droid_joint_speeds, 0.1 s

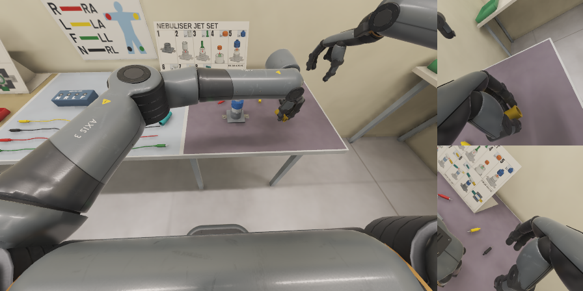R joints 97 99 -89 108 99 -53 16, 600 -365 216, 0 -1 -100, 97 25 0, 58, tips 17 10 123, 27 83 125, 6 84 125, -13 40 67. L joints 94 8 -79 71 83 -52 18, 529 -277 77, -3 6 -100, -39 92 7, 19, tips 17 -28 124, 25 -63 125, 6 -64 124, -13 -42 58. Torso joints 519. Base. Camera 122 -3 482, 57 -2 -82, -4 -100 0

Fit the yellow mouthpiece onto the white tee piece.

[-0.03, 0.01, -0.02, 0.04, -0.04, 0.05, 0.03, 0.40, 0.000, 0.000, 0.000, 0.000, 0.000, 0.000, 0.000, 0.000, 0.000, 0.000, 0.000, 0.000, 0.19, 0.04, -0.08, -0.10, -0.21, -0.46, 1.32, 0.95, 0.000, 0.000, 0.000, 0.000, 0.000, 0.000, 0.000, 0.000, 0.000, 0.000, 0.000, 0.000, 0.025, 0.000, 0.000, 0.00]
